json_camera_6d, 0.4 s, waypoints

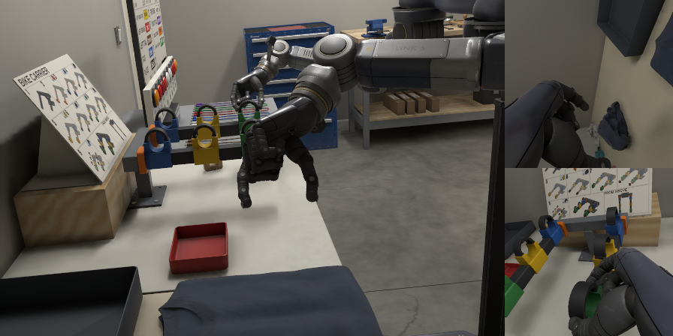R -14 -178 1531, 8 85 -52, -100 9 -1, 33, tips 17 13 124, 16 77 125, 6 45 63, -10 43 56, -22 42 51. L 35 37 704, 9 86 -50, 100 -9 3, 49, tips 15 -3 124, 15 -90 126, 6 -44 74, -10 -40 66, -21 -39 60. Base. Camera 560, -8 -94 -34
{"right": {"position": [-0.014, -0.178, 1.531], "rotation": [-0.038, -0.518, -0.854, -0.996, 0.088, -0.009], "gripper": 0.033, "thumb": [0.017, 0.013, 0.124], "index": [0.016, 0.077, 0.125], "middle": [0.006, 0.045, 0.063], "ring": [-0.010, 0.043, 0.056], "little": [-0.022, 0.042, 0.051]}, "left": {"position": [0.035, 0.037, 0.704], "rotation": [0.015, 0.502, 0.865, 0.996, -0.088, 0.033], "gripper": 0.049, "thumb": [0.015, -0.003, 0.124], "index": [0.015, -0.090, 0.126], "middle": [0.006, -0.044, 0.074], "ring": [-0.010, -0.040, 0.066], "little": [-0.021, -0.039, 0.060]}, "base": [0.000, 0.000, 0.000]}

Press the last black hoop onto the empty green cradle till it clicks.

{"right": {"position": [-0.012, -0.160, 1.537], "rotation": [-0.043, -0.513, -0.857, -0.995, 0.097, -0.008], "gripper": 0.018, "thumb": [0.017, 0.045, 0.117], "index": [0.019, 0.046, 0.117], "middle": [0.006, 0.045, 0.063], "ring": [-0.010, 0.044, 0.055], "little": [-0.021, 0.042, 0.051]}, "left": {"position": [0.034, 0.038, 0.704], "rotation": [0.016, 0.502, 0.864, 0.995, -0.089, 0.033], "gripper": 0.049, "thumb": [0.015, -0.002, 0.124], "index": [0.015, -0.090, 0.126], "middle": [0.007, -0.044, 0.074], "ring": [-0.010, -0.040, 0.066], "little": [-0.021, -0.039, 0.060]}, "base": [0.000, 0.000, 0.000]}
